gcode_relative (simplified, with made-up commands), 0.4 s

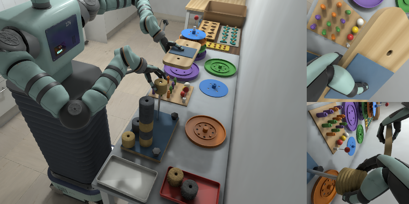R 485 48 236, 62 -17 -77, 26 97 0, 48, tips 13 9 105, 17 70 105, 3 70 105. L 525 259 295, 99 -16 0, 0 0 100, 15, tips 12 -26 104, 18 -53 105, 4 -53 105. Base. Camera 672 -655 787, -21 71 -67, 95 32 4

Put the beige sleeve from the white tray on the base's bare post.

T1 G91 G1 X0.4 Y0.2 Z-81.0 A0.0 B0.0 C0.0 S33.4
T2 G91 G1 X0.0 Y0.0 Z0.0 A0.0 B0.0 C0.0 S0.1
